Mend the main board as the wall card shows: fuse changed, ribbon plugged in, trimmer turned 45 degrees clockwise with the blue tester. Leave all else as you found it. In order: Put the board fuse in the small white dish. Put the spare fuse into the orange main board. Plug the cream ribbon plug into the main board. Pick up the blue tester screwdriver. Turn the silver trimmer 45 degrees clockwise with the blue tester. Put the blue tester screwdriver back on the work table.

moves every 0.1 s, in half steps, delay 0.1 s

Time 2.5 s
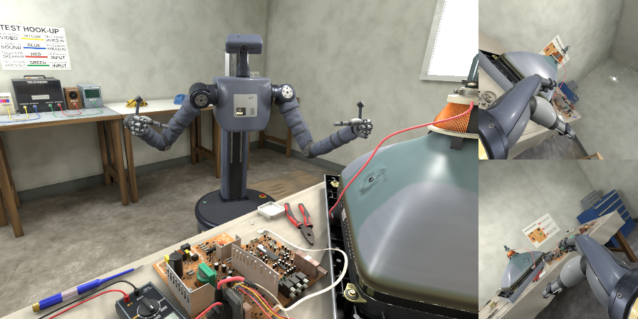C520 R426557499592509463467470411096t515488623i521606624m504606625r487607622l472604602e402605604 L607553503411492455454521587096t515512623i521394624m504394625r487393622l472396602e602610599

hold
R500496500 L500498500
R500488500e500488500 L500488500e500488500
R500478500e501476502 L500476500e500476500
R500468500e503466500 L500466500e498466501
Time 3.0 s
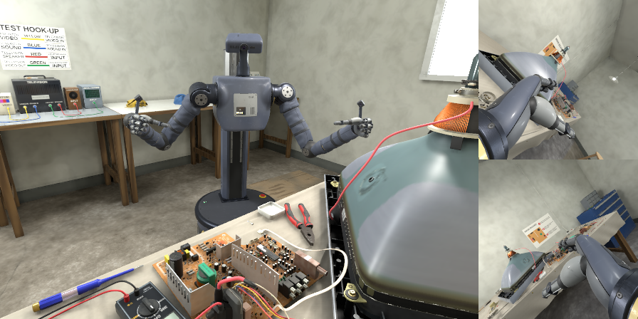C520 R425555499592509462467470411096t515488623i521606624m504606625r487607622l472604602e402604604 L607551503411492455454521587096t515512623i521394624m504394625r487393622l472396602e602609599

R500458500e500460500 L500460500e500460500
R500448500e496454498 L500450500e503456497
R500448500e493454498 L500448500e504454499
R500454500e497456500 L498452501e503456500
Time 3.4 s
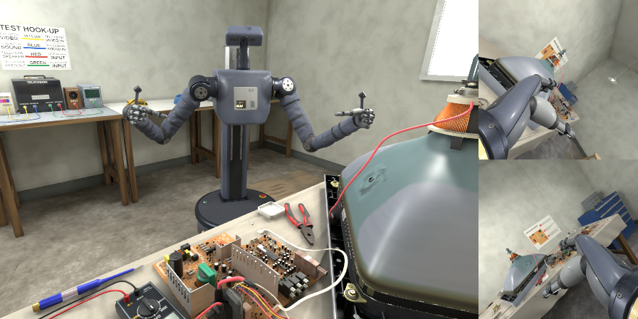C520 R425545499592509463467470411096t515488623i521606624m504606625r487607622l472604602e402595604 L607542503411492455454521587096t515512623i521394624m504394625r487393622l472396602e602601599

R500458500e501458502 L500458500e500458500
R501458502e501458502 L501460502e498458501
R501458502e501458502 L501458502e500458500
R498456501e500458500 L500456500e500458500
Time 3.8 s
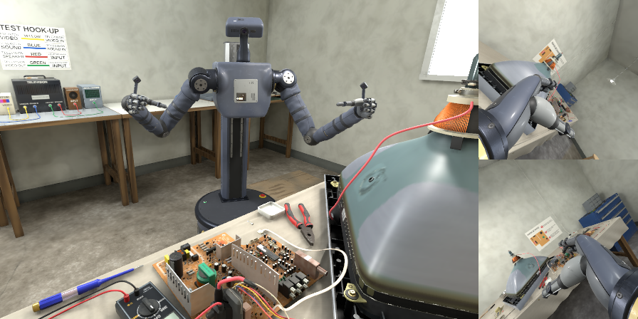C520 R426536499592509463467470411096t515488623i521606624m504606625r487607622l472604602e401586604 L607532503411492455454521587096t515512623i521394624m504394625r487393622l472396602e602591599

R498456501e499458498 L500456500e502458499
R500458500e500460500 L500460500e500460500
R502460499e500460500 L500460500e500460500
R500462500e503460500 L500462500e498460501
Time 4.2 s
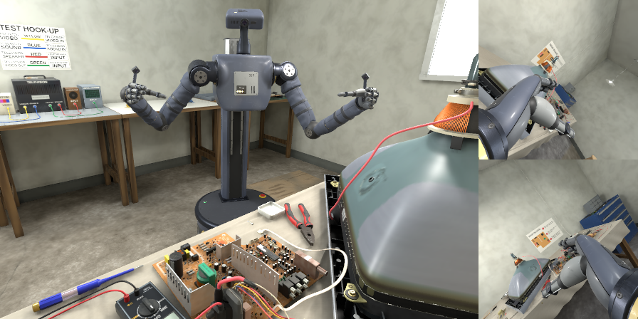C520 R426527499592509463467470411096t515488623i521606624m504606625r487607622l472604602e401577604 L607523503411492455454521587096t515512623i521394624m504394625r487393622l472396602e602582599

R500458500e500458500 L500458500e500458500
R500458500e500458500 L500458500e499458498
R500460500e500458500 L500458500e500458500
R500460500e500460500 L500458500e500458500
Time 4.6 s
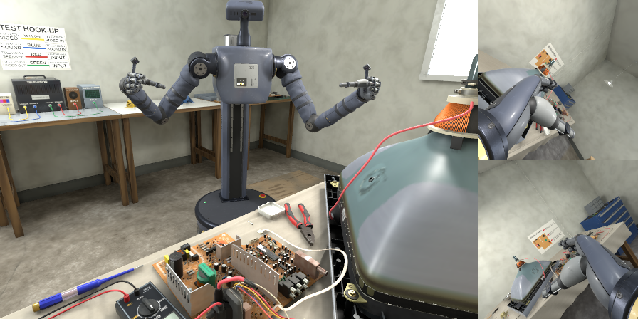C520 R426518499592509463467470411096t515488623i521606624m504606625r487607622l472604602e401568604 L607514503411492455454521587096t515512623i521394624m504394625r487393622l472396602e602573599

R500460500e500460500 L500460500e500460500
R500460500e500460500 L500460500e498460501
R500464500e504462502 L500466500e497462503
R500474500e508468504 L500476500e494466505
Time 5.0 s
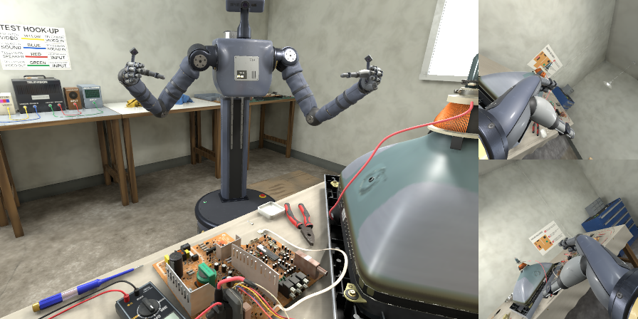C520 R426509499592509463467470411096t515488623i521606624m504606625r487607622l472604602e401559604 L607505503411492455454521586096t515512623i521394624m504394625r487393622l472396602e602564599

R500486500e507482502 L501488502e495480504
hold
R500500500
hold
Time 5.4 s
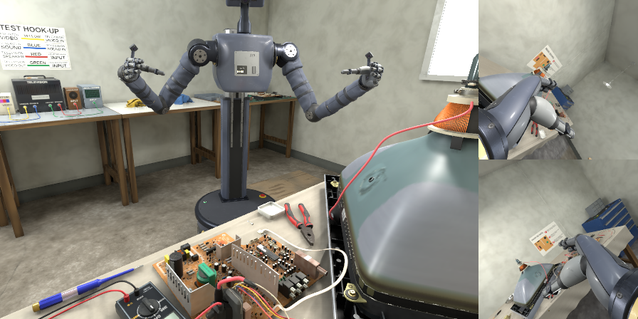C520 R426507499592509463467470411096t515488623i521606624m504606625r487607622l472604602e403555604 L607504503411492455454521587096t515512623i521394624m504394625r487393622l472396602e601560599

hold
hold
R516508497502498506500 L489512499502500493500
R534518490503494510500 L477528498504498486500
R554530484506490516500 L466546497506496479500
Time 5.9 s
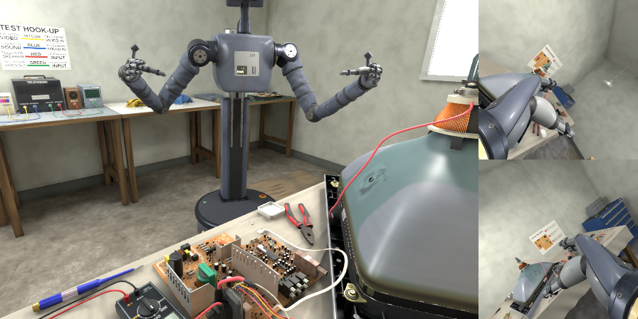C520 R428508499592512464468470410096t515488623i521606624m504606625r487607622l472604602e402554604 L606505503411495455455521587096t515512623i521394624m504394625r487393622l472396602e601560600

R568538482509490521500 L458560496508496472500
R580546483512488527500 L452570498510498468500
R584550485510486531500 L449572501510498465500
R583552488508486532500 L450572505512496464500
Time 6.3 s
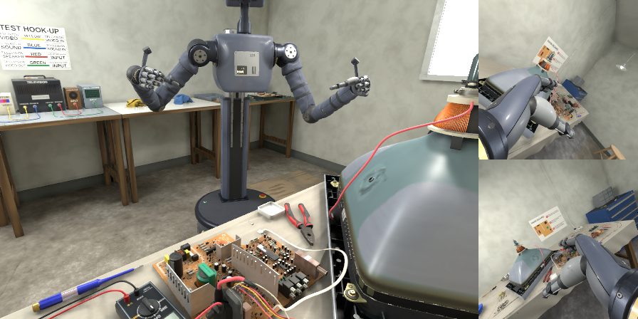C520 R443518495592529473481472406096t515488623i521606624m504606625r487607622l472604602e398551601 L597519502413516453458525587096t515512623i521394624m504394625r487393622l472396602e600563605

R579552492508488532500 L452570508512498464500
R574550496506490532500 L453568513509498464500
R571548498504490533500 L455566514506500464500
R567548502503490534500 L457562517507500465500
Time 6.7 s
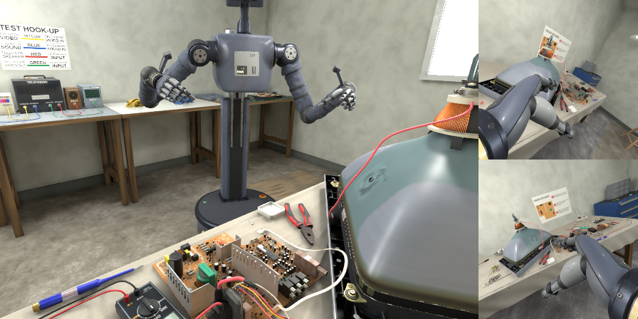C520 R460530494584552483497474403096t515488623i521606624m504606625r487607622l472604602e392545595 L587536504422542453463529588096t515512623i521394624m504394625r487393622l472396602e598565613

R561548504501490536500 L461560519509500464500e489508530
R555546506500490534500 L462556524508500462500e487508531
R552542509497492534500 L465554527506500464500e490508532
R547540510494492534500 L467550530506502464500e491506533
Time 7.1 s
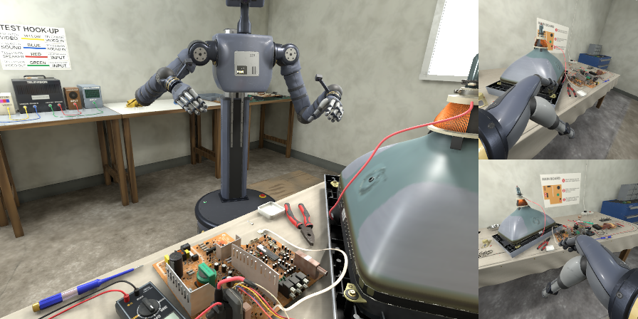C520 R472541495569571490510476404096t515488623i521606624m504606625r487607622l472604602e390541585 L579549509437564456471533590096t515512623i521394624m504394625r487393622l472396602e596567620

R544538513494492534500 L470546533506502464500
R539536512493494535500 L473540533506502464500
R534534513490494535500 L474536535506500464500
R530530514487494531500 L478532536503500463500
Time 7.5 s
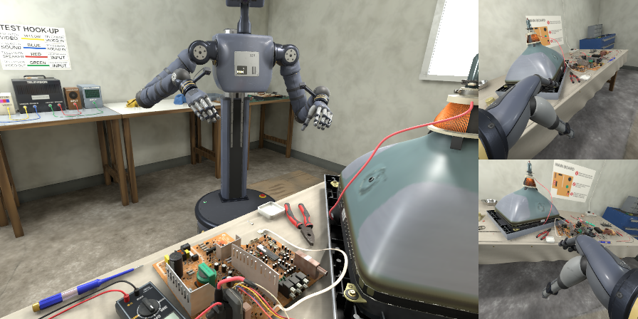C520 R480550498549586488522475406096t515488623i521606624m504606625r487607622l472604602e394543577 L573560516456581460482535592096t515512623i521394624m504394625r487393622l472396602e594568627

R526528515486494530500 L481528539503500463500
R523524515484496531500 L483522542506500464500
R520520515483496530500 L487516544506500464500
R517514514483496527500 L493510542506500466500
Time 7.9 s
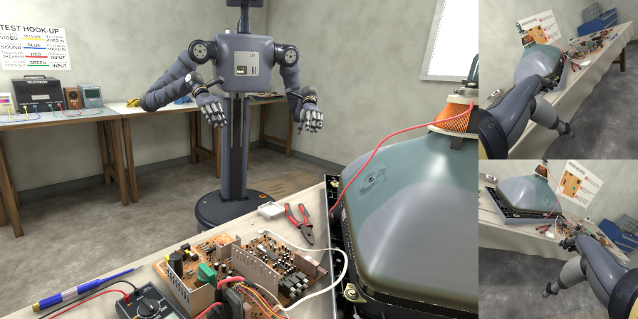C520 R485556500529593480531471410096t515488623i521606624m504606625r487607622l472604602e399547573 L570566525480591463491536593096t515512623i521394624m504394625r487393622l472396602e590568634

R513508513484496521500 L496506539504498471500
R508506509487498516500 L497504531502498477500
R504506507492498512500 L498500520503500485500
R504502505495498507500 L499500508
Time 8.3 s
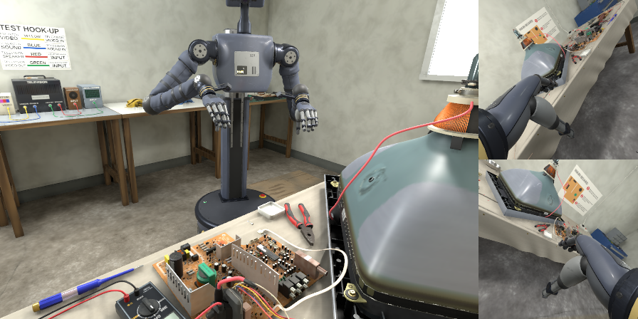C520 R487558502516594470538466414096t515488623i521606624m504606625r487607622l472604602e402550573 L570567532499594465497535594096t515512623i521394624m504394625r487393622l472396602e588568640

L501500502500500497500
R500500500
hold
hold
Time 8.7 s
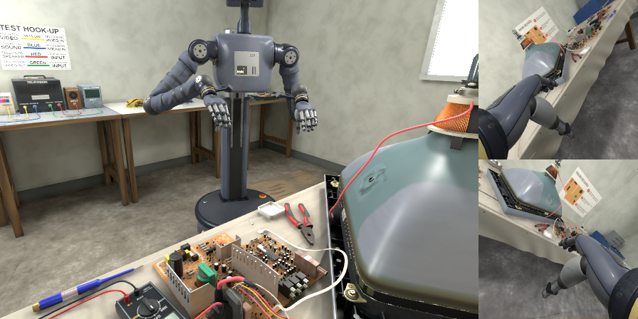C520 R487558503514594469539466415096t515488623i521606624m504606625r487607622l472604602e403550573 L570567533501594466498535594096t515512623i521394624m504394625r487393622l472396602e588568641

hold
Rt500499500i500502500
Rt500493497i500508496m500504498r500502499
Rt500485492i500515492m500513493r500509495l500505497
Rt501480487i500520487m500516489r500517489l499509494
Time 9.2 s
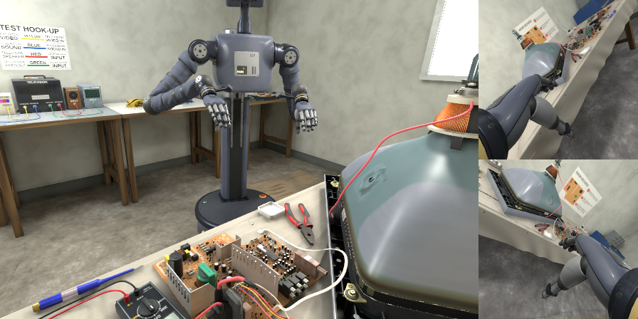C520 R487558503514594469539466415096t515485622i521608623m504608624r487608621l472604602e403550573 L570567533501594466498534594096t515512623i521394624m504394625r487393622l472396602e588568641

Rt499483487i500519485m500516488r500518487l498516486
Rt499489490i500512489m500511491l498516484
Rt500494494i500506493m500509493r500508493
Rt500498497r500505496
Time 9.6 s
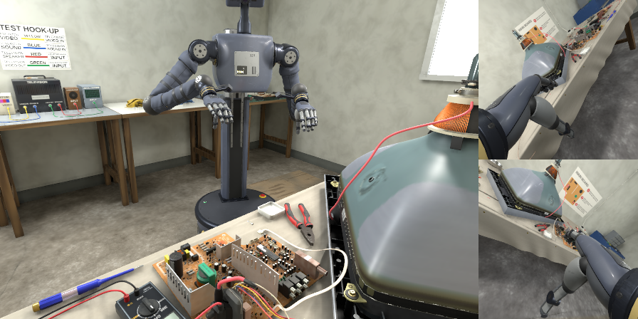C520 R487558503514594469539466415096t514465608i521628609m504627611r487626608l471619590e403550573 L570567533501594466498534594096t515512623i521394624m504394625r487393622l472396602e588568641

hold
Rl499503496 Lt505497501i500497499m500499500
Rr500501499l499503496 Lt534476501i501487494m500492499r500497499
Lt557446489i503478488m500478495r499488496l498496497
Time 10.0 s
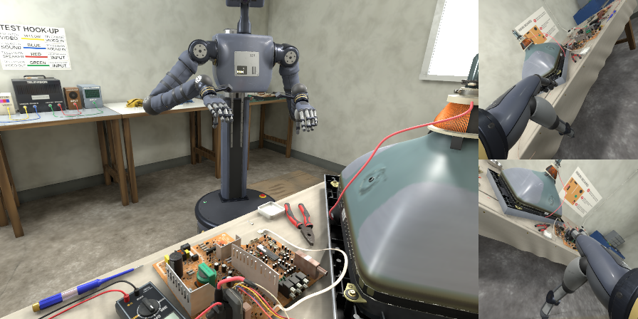C520 R487558503514594469539466415096t515464606i521630607m504631608r487630605l470622587e403550573 L570567533501594466498534594096t518510624i521393624m504393625r487393622l472396602e588568641

Lt554420469i505468477m500465486r497475488l494493495
Lt517411453i505474479m500468483r496472484l491487489
Lt486432460m501479486r497480486l490484486
Li501494494m501489491r498489491l493488489
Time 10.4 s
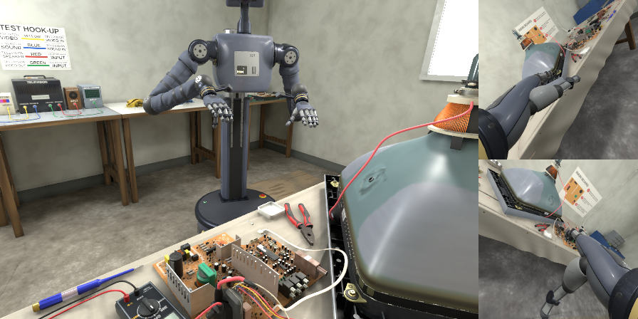C520 R487558503514594469539466415096t515464606i521630607m504631608r487631604l470623586e403550573 L570567533501594466498534594047t577421590i526362603m504357611r484366608l466389597e588568641

Lt491488491i499501501m500496497r499496496l497494494
Lt497505504i493522517m499519512r500507506l499499498
Lt494520512i490556528m499568517r502544519l502522513
Lt482534513i493579522m501599486r505587501l510562511
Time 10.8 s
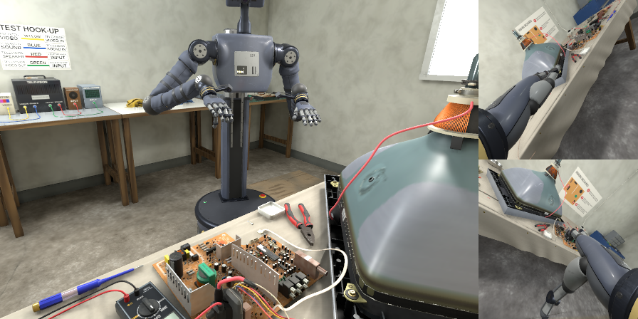C520 R487558503514594469539466415096t515464606i521630607m504631608r487631604l470623586e403550573 L570567533501594465498535594021t560401578i522371611m504361614r483364607l461381590e588568641

Lt470543503i497570507m502582459r506587464l515578482
Lt469539494m502540456r505556449l513557459
Lt480524493i500512498m501509478l508522460
Lt490512497i500501500m501502493l504503483
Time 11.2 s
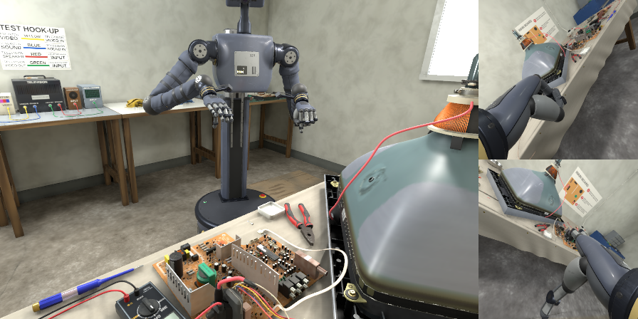C520 R487558503514594469539466415096t515464606i521630607m504631608r487631604l470623586e403550573 L570567533501594465498535594000t531447585i518454624m506456581r490459576l476461571e588568641

Lt492505496i499494502m500501495r500500494l501500494
Lt492508498i499493501m500500496r500499495 B501500498
Lt492508497l500499498 B502500493
Lt493506497i499494501 B505500486
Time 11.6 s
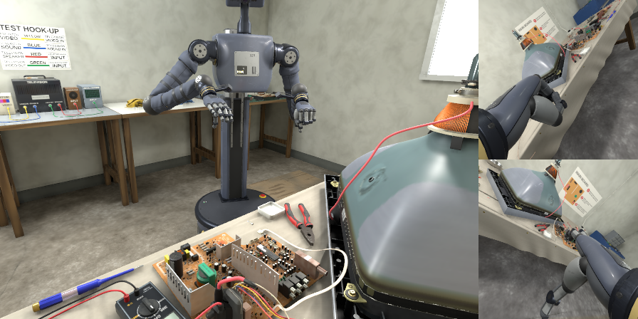C520 R486558503514594469539466414096t515464606i521630607m504631608r487631604l470623586e403550573 L570567533501594465498535594000t527452585i518456622m506457575r490460567l478462560e588568640

Lt497503498i499499500 B509500477
L499500498i499499501 B512500469
Lt499501498i499496502 B514500462
L497500500i500500501 B517499456
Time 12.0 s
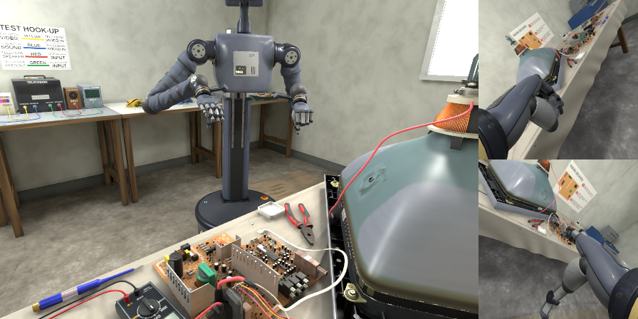C520 R478558500512594468533466412096t515464606i521630607m504631608r487631604l470623586e400550576 L564567524498594466505535594000t522457582i517452624m506456575r490460566l478461560e590568632

R498500501 Li500499501 B519499450
R497500500500502500500 L499500498t499499499 B521499445
Li500501500 B523499439
L499500498i500503499 B526498433
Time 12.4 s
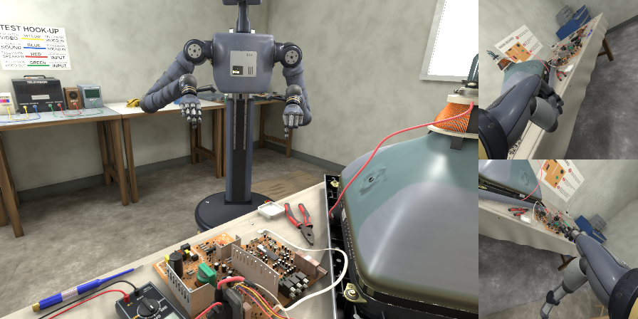C520 R460558498507594466518466408096t515464606i521630607m504631608r487631604l470623586e395550584 L548567508493594466519535592000t521456580i517450625m506456575r490460566l478461560e590568612

Li500502499 B527498428
R504508492 Li500501500 B529498425
B530498424
B531498420
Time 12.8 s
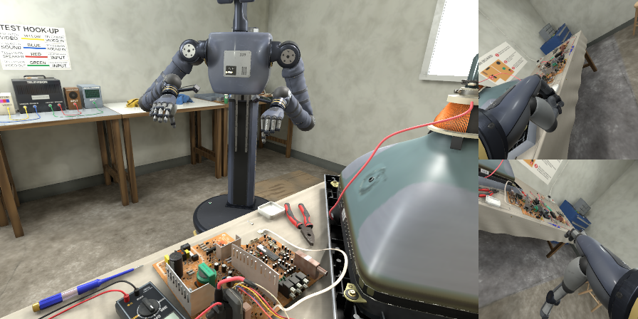C520 R435558498499594466498466406096t515464606i521630607m504631608r487631604l470623586e390550596 L524567489486594469538534586000t521456580i517452624m506456575r490460566l478461560e587568583

B531497417
B531497415
B532497416
B532497418
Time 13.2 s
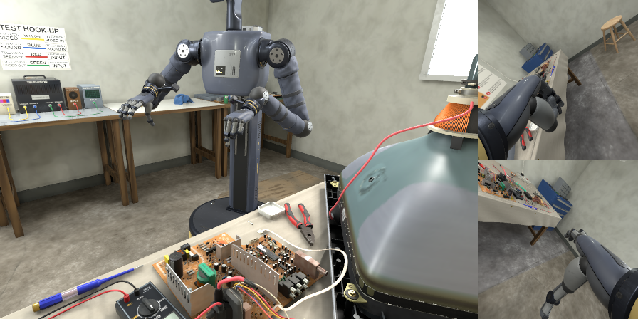C520 R406558507491594467474466410096t515464606i521630607m504631608r487631604l470623586e387550613 L489567476479594473559534573000t521456580i517452625m506456575r490460566l478461560e575568551

B532497418
B531497419
B531497421
B530498424
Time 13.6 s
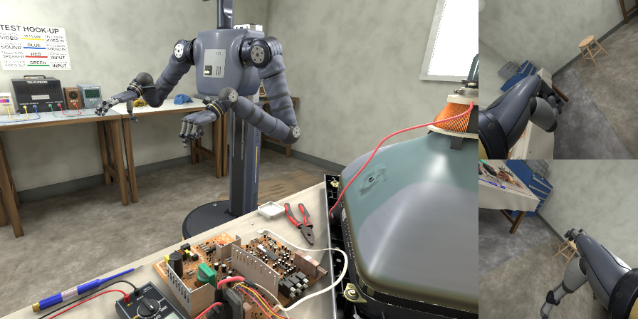C520 R381558522483594470453466419096t515464606i521630607m504631608r487631604l470623586e389550629 L454567471473594479575534556000t521456580i517452625m506456575r490460566l478461560e555568522

B528498428
B526498430
B525498434
B523498440
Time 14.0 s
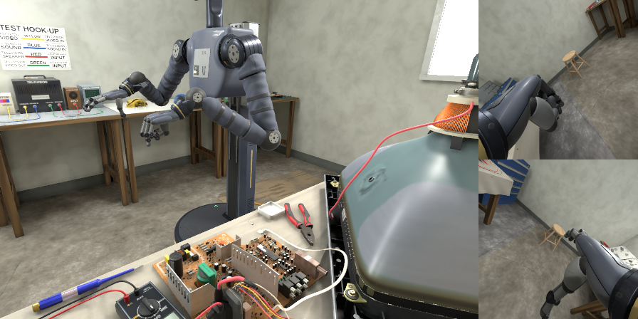C520 R362558539477594475436466431096t515464606i521630607m504631608r487631604l470623586e393550643 L423567474469594486585534539000t521456580i517452625m506456575r490460566l478461560e531568502

B521498444
R502500499 B519498451
B517499459
L515496503 B513499467
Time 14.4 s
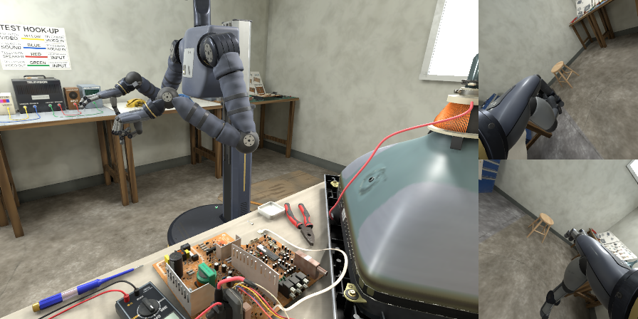C520 R350559554474594479426466442096t515464606i521630607m504631608r487631604l470623586e399550652 L399567480467594491591534525000t521456580i517452625m506456575r490460566l478461560e512568490

R506494501 B509499473
B507499479
B505499486
R502500499500498500500 L502500499
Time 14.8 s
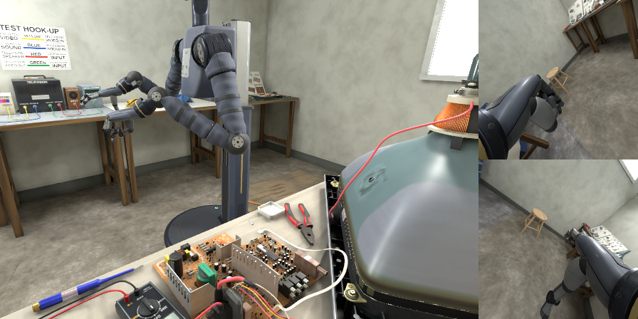C520 R346558561472594481422466448096t515464606i521630607m504631608r487631604l470623586e402550656 L390567484467594493592534518000t521456580i517452625m506456575r490460566l478461560e501568485

B501499500
B502499506
B504499514
B506499522
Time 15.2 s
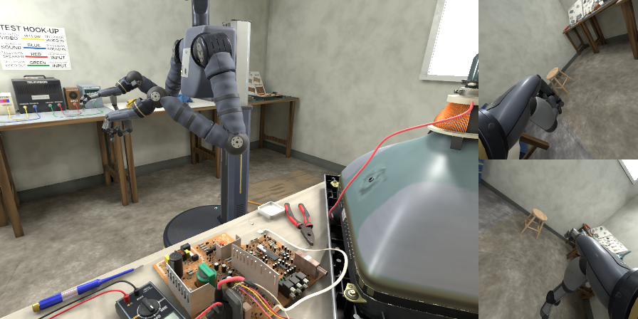C520 R346558561472594480423466447096t515464606i521630607m504631608r487631604l470623586e401550656 L391567484466594493592535519000t521456580i517452625m506456575r490460566l478461560e499568485

R500500497 L502500499 B507499529
B509499535
B511500541
B513500547
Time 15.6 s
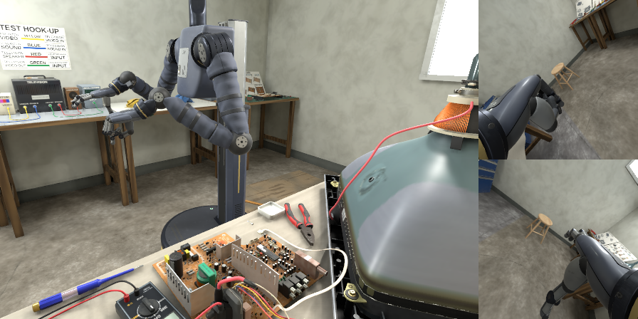C520 R344558548473594478428465440096t515464606i521630607m504631608r487631604l470623586e392550649 L395567476467594490590535526000t521456580i517452625m506456575r490460566l478461560e503568485

R499500498 B514500553
L502500499 B516500559
B517500565
R502500499 L502500499 B519501571
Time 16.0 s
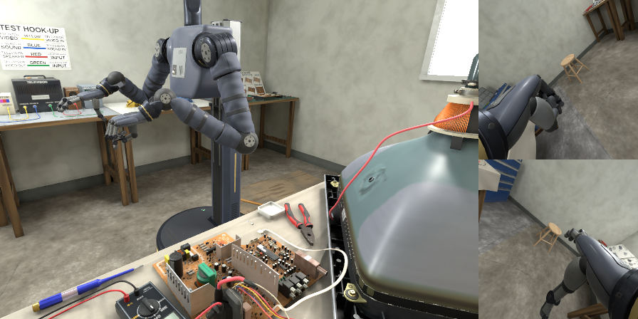C520 R342558526477594474437466430096t515464606i521630607m504631608r487631604l470623586e375550634 L403567462469594485585535539000t521456580i517452625m506456575r490460566l478461560e508568488

R500500497 B520501576
B521501579
B522501583
B523502587
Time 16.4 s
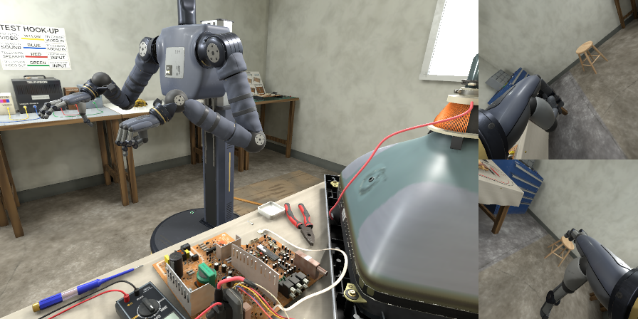C520 R345558496483594470453466419096t515464606i521630607m504631608r487631604l470623586e356550609 L418567446472594479575534556000t521456580i517452625m506456575r490460566l478461560e516568492

L502500499 B523502590
R502500499 B524502591
B525502592
B525503594
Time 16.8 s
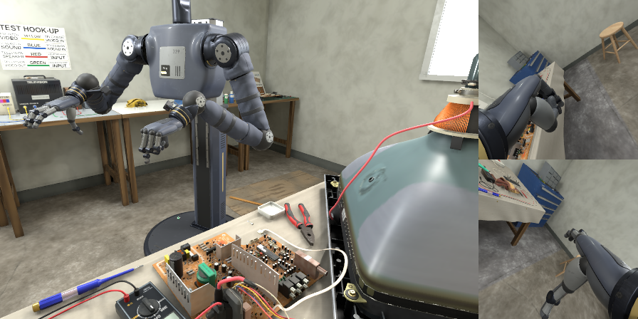C520 R357558462490594467474466410096t515464606i521630607m504631608r487631604l470623586e341550575 L440567431478594473560534573000t521456580i517452625m506456575r490460566l478461560e524568500

B525503595
B525503593
B525503591
B525503590
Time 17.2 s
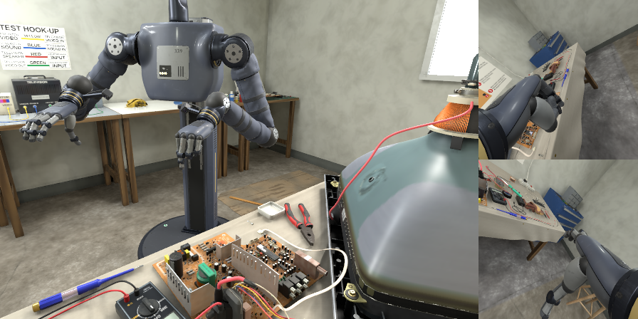C520 R379558430499594466498466406096t515464606i521630607m504631608r487631604l470623586e334551535 L467567422486594469538534586000t521456580i517452625m506456575r490460566l478461560e530568510

B524503588
B524503586
B523503582
B522503578
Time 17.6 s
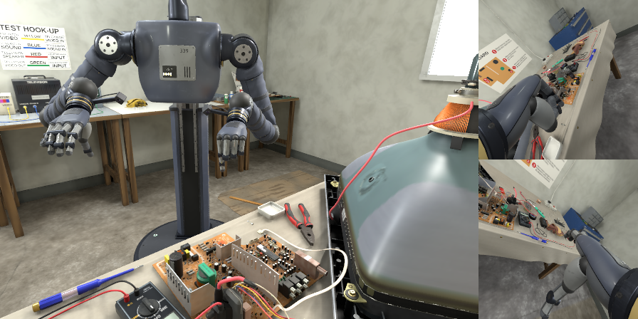C520 R407558406508594467522466409096t515464606i521630607m504631608r487631604l470623586e337551495 L495567420494594466515534593000t521456580i517452625m506456575r490460566l478461560e533568522

B521503574
B521502570
B520502566
B518502562
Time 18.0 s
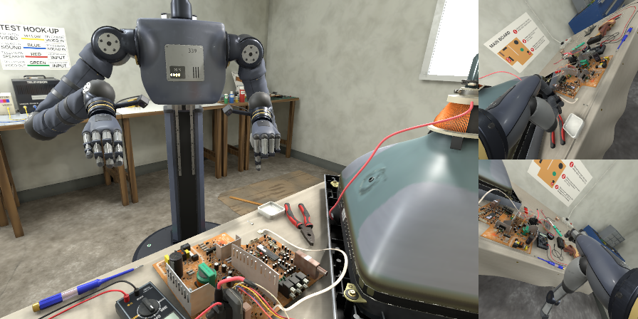C520 R436558391515594469542466416096t515464606i521630607m504631608r487631604l470623586e348551461 L518567424502594466495535594000t521456580i517452625m506456575r490460566l478461560e533568532

R498500501 B516502558
L498498501 B515502552
B514502547
L499500498 B512502541
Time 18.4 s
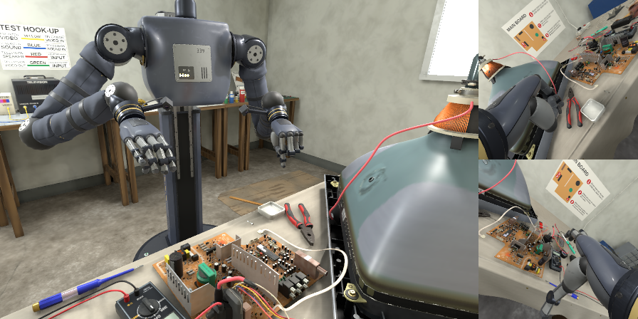C520 R460558384520594472556466424096t515464606i521630607m504631608r487631604l470623586e362550437 L536567431508594466479535591000t521456580i517452625m506456575r490460566l478461560e532568539

B510502535
B508501530
R498498501 B507501524
R497500500 B505501519
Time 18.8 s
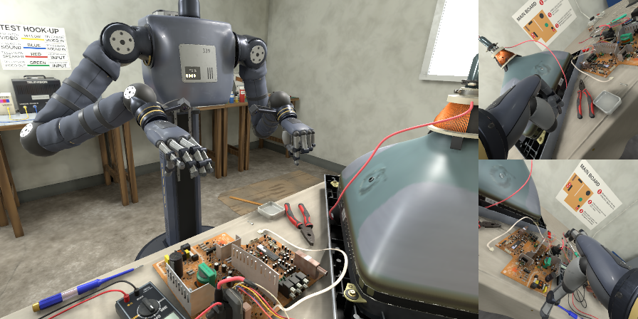C520 R475558382523594475563466430096t515464606i521630607m504631608r487631604l470623586e373550424 L545567436511594467469534589000t521456580i517452625m506456575r490460566l478461560e530568544

L499500498 B503501513
R497500500 B501501507
hold
hold
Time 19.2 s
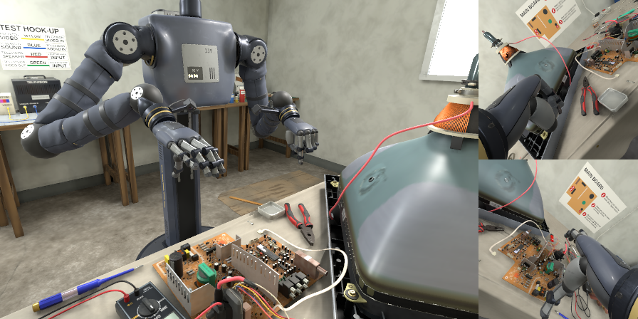C520 R479558381524594475565466432096t515464606i521630607m504631608r487631604l470623586e376550419 L548567437512594468467534588000t521456580i517452625m506456575r490460566l478461560e529568545

hold
R501502494500500497500 L488504492499506498500 B500500500
R498506488501502494500 L473508480499514498500
R497508484501502494500 L459514469497522497500
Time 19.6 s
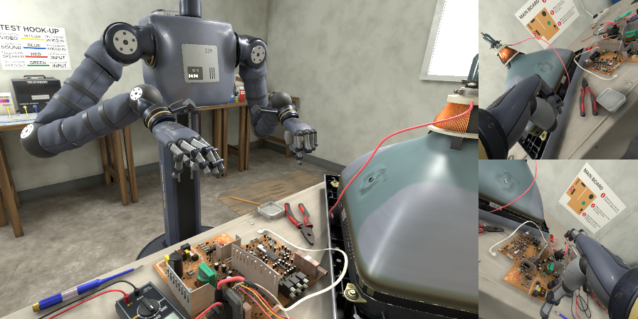C520 R479559380525594475565465432096t515464606i521630607m504631608r487631604l470623586e376550420 L546568436512594467470535589000t521456580i517452625m506456575r490460566l478461560e529568545

R496510480501502492500 L447518461496528495500
R497512474501504489500 L439520455496530493500
R497514471501504486500 L435520453496534493500
R496516467500506484500 L433520451496534495500
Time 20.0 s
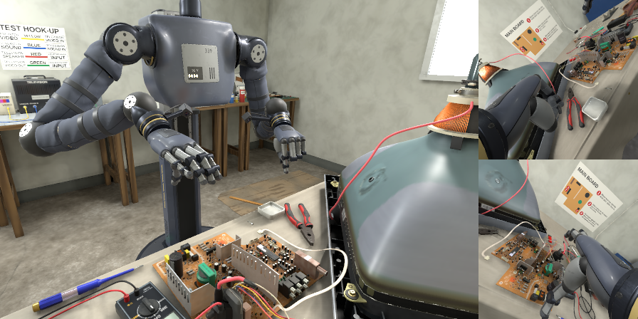C520 R479561376531592475560461431096t515464606i521630607m504631608r487631604l470623586e374550422 L534571427509592463490538592000t521456580i517452625m506456575r490460566l478461560e531568541

R495518465500506484500 L435522450496534495500
R495518463502504483500 L433522451495536494500
R495518463502504483500 L433520451495536494500
R495518463500506482500 L433520451496534495500
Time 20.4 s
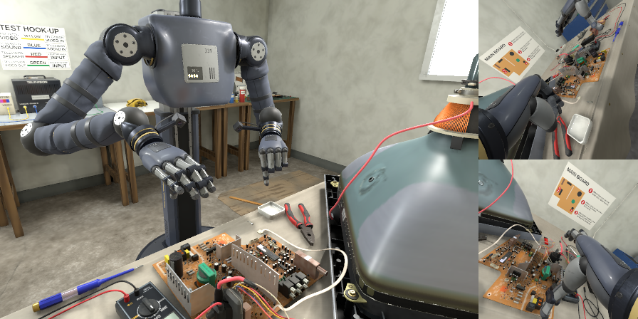C520 R478564368541588475553455428096t515464606i521630607m504631608r487631604l470623586e372551425 L520576417503591459516540590000t521456580i517452625m506456575r490460566l478461560e536569533

R495518463500506482500 L435520450496534495500
R495518463502506483500 L435522450496536495500
R496518464502506483500 L434522448495534497500
R496518464502506483500 L434528443495530497500
